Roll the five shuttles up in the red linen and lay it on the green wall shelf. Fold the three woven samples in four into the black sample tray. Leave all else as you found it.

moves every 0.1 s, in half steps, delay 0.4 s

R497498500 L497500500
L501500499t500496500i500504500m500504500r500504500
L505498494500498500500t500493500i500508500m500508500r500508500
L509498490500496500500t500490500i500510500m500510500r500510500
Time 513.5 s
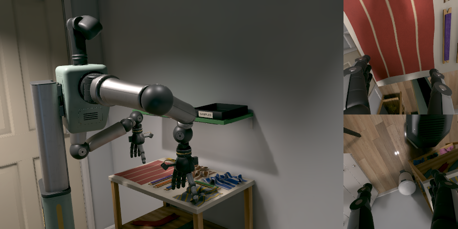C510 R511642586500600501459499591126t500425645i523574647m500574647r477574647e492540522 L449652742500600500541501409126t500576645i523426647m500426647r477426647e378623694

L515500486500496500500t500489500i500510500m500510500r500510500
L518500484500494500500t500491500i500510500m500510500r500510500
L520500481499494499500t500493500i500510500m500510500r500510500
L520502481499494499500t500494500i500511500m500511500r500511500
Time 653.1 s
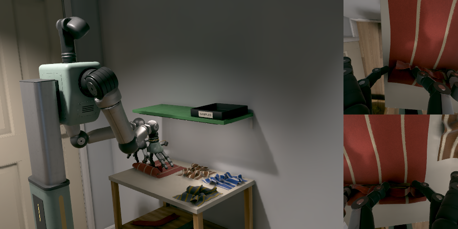C510 R474670745505600495569493428050t500465645i523602629m500533647r477603629e447610665 L448668774498600503568503427051t500535645i523398630m500467646r477397629e370616729

R521494503514500494500 L513494515510500490500
R520494505513500495500 L515494516508500491500
R520496508511500494500 L515496516507500490500
R520496511510500493500 L515496514507500490500
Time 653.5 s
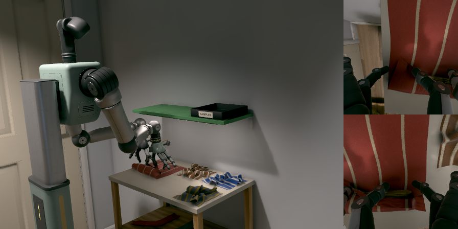C510 R478670747508600501569495427050t500465645i523602629m500533647r477603629e446610665 L451668777503600506569502427051t500535645i523398630m500467646r477397629e370616729

R519496509508500494500 L515496514507500490500
R520494508508498494500 L515496514507500493500
R519496509507498493500 L515496514507500493500
R520496511507500493500e506500497 L516494515505500491500
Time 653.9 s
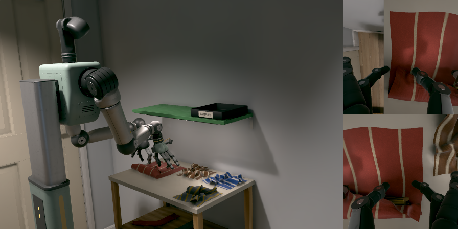C510 R483669749512599510568499427050t500465645i523602629m500533647r477603629e444611663 L454668781510599512569502427051t500535645i523398630m500467646r477397629e370616730

R519494509508500494500e505502494 L513496515505500491500
R516496507508500494500 L512496511505500494500
R512496508507500496500 L509498508504500496500
R507496507504500496500 L507498507504500496500
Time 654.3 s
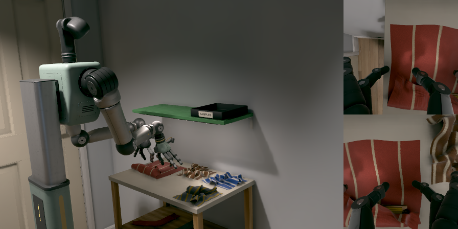C510 R487669752517597515569499428050t500465645i523602629m500533647r477603629e444611663 L458667785516597516569501427051t500535645i523398630m500467646r477397629e370616731

R504496504 L504498504
hold
hold
hold
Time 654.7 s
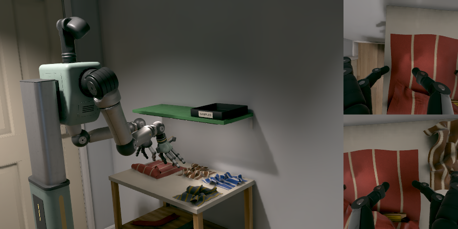C510 R491668754521596520569500428050t500465645i523602629m500533647r477603629e444612662 L461667788520596519569500427051t500535645i523398630m500467646r477397629e370616731

R494492492503500497500t500503500m500497500
R491484486504500496500t500506500m500494500
R485476481507500496500t500510500m500491500
R479474475510500493500t500512500m500489500
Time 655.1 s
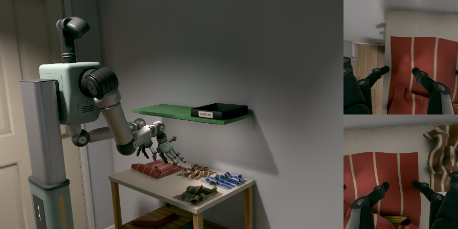C510 R492668754522596520569500428050t500465645i523602629m500533647r477603629e444612662 L461667788521596520569500427051t500535645i523398630m500467646r477397629e370616732

R474474473510500490500t500504499m500495499
R471474470510500490500t500510497i500496503m500485496r500498502
R469478469507500493500t500503500i500501500m500498500r500500499
R469482469t500503499i500501500m500497499r500499500
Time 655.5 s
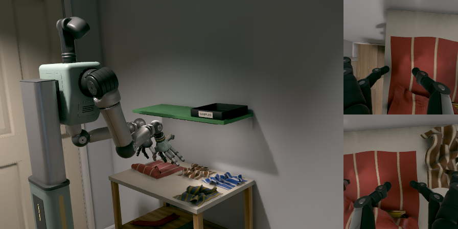C510 R489663751526593525569500428034t500473645i523602629m500524647r477603629e444615655 L461667788521596520569500427051t500535645i523398630m500467646r477397629e370616732

R466484466501500499500t500510497i500497502m500488496r500498502
R465488464501500499500t500501501i500500499m500502501r500503498
R465492464t500504499i500499500m500495499r500503498
R463494466t500496502i500504496m500508503r500504497
